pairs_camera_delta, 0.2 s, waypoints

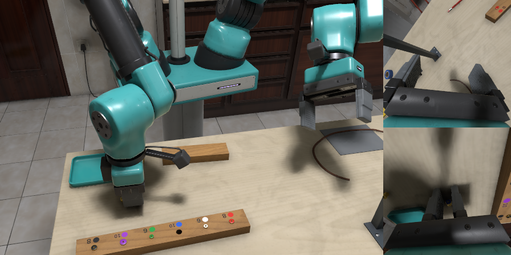R -116 133 671, 1 81 58, 16 57 -80, 19. L 263 -16 625, -8 96 -25, -66 14 74, 94. Camera 514, -1 -81 -58

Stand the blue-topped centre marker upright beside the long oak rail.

R: position x=-1 y=+0 z=+2 rotation rx=-0.1 ry=-5.7 rz=-4.1 | L: position x=+0 y=+0 z=+0
